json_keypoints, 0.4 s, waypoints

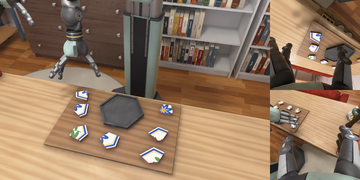R 460 -330 270, 61 46 -64, 60 -80 0, 126, tips 0 -75 145, 23 74 147, 0 74 147, -23 74 147. L 475 -44 117, 26 8 -96, -54 84 -7, 126, tips 0 76 145, 23 -102 129, 0 -74 147, -23 -102 129. Base. Camera 1019 418 693, -66 -27 -70, -37 93 0
{"right": {"points": [386.6, -385.6, 347.3, 416.2, -272.0, 270.1, 504.1, -388.7, 270.3], "thumb": [0.0, -75.3, 145.1], "index": [23.0, 73.7, 146.7], "middle": [0.0, 73.7, 146.7], "ring": [-23.0, 73.7, 146.7]}, "left": {"points": [444.6, -53.3, 232.3, 436.0, 17.4, 111.2, 514.5, -105.3, 122.0], "thumb": [0.0, 75.5, 145.0], "index": [23.0, -102.4, 129.2], "middle": [0.0, -74.1, 146.5], "ring": [-23.0, -102.4, 129.2]}, "base": [0.0, 0.0, 0.000]}

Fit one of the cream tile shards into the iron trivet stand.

{"right": {"points": [386.6, -385.3, 347.1, 416.2, -271.7, 270.1, 504.1, -388.4, 270.2], "index": [23.0, 73.6, 146.8], "middle": [0.0, 73.6, 146.8], "ring": [-23.0, 73.6, 146.8]}, "left": {"points": [444.5, -60.6, 231.1, 449.7, 18.5, 115.1, 520.3, -109.1, 123.2], "thumb": [0.0, 75.7, 144.9], "index": [23.0, -102.4, 129.4], "ring": [-23.0, -102.4, 129.4]}}
